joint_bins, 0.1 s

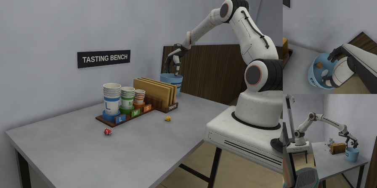R joints 37 43 72 11 35 -39, 717 -427 982, 0 0 -100, 93 -36 0, 75, tips 21 19 176, 34 115 178, 9 115 178, -14 57 94, -31 55 84. Torso joints 559. Base. Camera -40 828 1271, 61 -73 -31, -75 -65 7

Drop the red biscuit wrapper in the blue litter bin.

125 118 140 135 126 118 141 128 128 128 128 128 128 128 128 128 128 128 128 128 128 128 128 128 128 128
